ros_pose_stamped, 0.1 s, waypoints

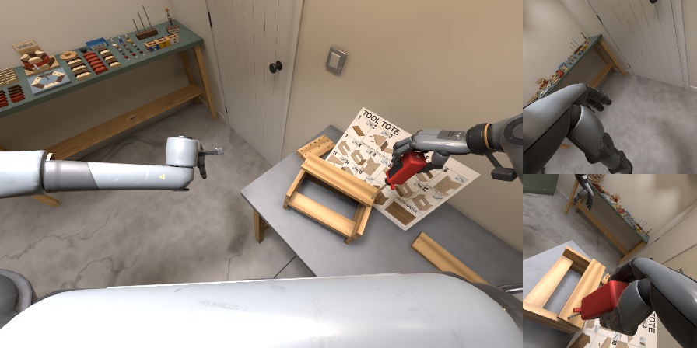R 407 -410 343, 3 -2 -100, 70 72 1, 36, tips 12 20 123, 26 72 124, 6 73 124, -14 43 57. L 540 199 202, 0 1 -100, -95 -30 0, 96, tips 17 11 122, 29 -104 124, 6 -104 125, -18 -104 121. Base. Head -2 58. Camera 115 1 782, 54 -2 -84, -4 -100 0
right_pose: {position: {x: 0.4065, y: -0.4096, z: 0.3430}, orientation: {x: 0.375, y: 0.927, z: -0.004, w: 0.018}}
right_gripper: {position: 0.0360}
right_thumb: {thumb_x: 0.0119, thumb_y: 0.0200, thumb_z: 0.1225}
right_index: {index_x: 0.0258, index_y: 0.0722, index_z: 0.1242}
right_middle: {middle_x: 0.0056, middle_y: 0.0728, middle_z: 0.1238}
right_ring: {ring_x: -0.0136, ring_y: 0.0429, ring_z: 0.0566}
left_pose: {position: {x: 0.5405, y: 0.1993, z: 0.2018}, orientation: {x: -0.807, y: 0.591, z: 0.001, w: 0.003}}
left_gripper: {position: 0.0960}
left_thumb: {thumb_x: 0.0169, thumb_y: 0.0106, thumb_z: 0.1223}
left_index: {index_x: 0.0288, index_y: -0.1037, index_z: 0.1239}
left_middle: {middle_x: 0.0056, middle_y: -0.1043, middle_z: 0.1248}
left_ring: {ring_x: -0.0178, ring_y: -0.1044, ring_z: 0.1208}
base: {forward: 0.0000, left: 0.0000, turn_left: 0.000}
head: {pan: -0.043, tilt: 1.008}

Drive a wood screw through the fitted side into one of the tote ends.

right_pose: {position: {x: 0.4061, y: -0.4117, z: 0.3252}, orientation: {x: 0.379, y: 0.925, z: -0.007, w: 0.009}}
right_gripper: {position: 0.0215}
right_thumb: {thumb_x: 0.0211, thumb_y: 0.0624, thumb_z: 0.1058}
right_index: {index_x: 0.0239, index_y: 0.0485, index_z: 0.1173}
right_middle: {middle_x: 0.0056, middle_y: 0.0527, middle_z: 0.1166}
right_ring: {ring_x: -0.0133, ring_y: 0.0418, ring_z: 0.0567}
left_pose: {position: {x: 0.5428, y: 0.1967, z: 0.2001}, orientation: {x: -0.805, y: 0.593, z: 0.004, w: 0.001}}
left_thumb: {thumb_x: 0.0168, thumb_y: 0.0111, thumb_z: 0.1224}
left_index: {index_x: 0.0288, index_y: -0.1038, index_z: 0.1237}
left_middle: {middle_x: 0.0056, middle_y: -0.1044, middle_z: 0.1244}
left_ring: {ring_x: -0.0179, ring_y: -0.1047, ring_z: 0.1208}
base: {forward: 0.0000, left: 0.0000, turn_left: -0.001}
head: {pan: -0.046, tilt: 1.002}
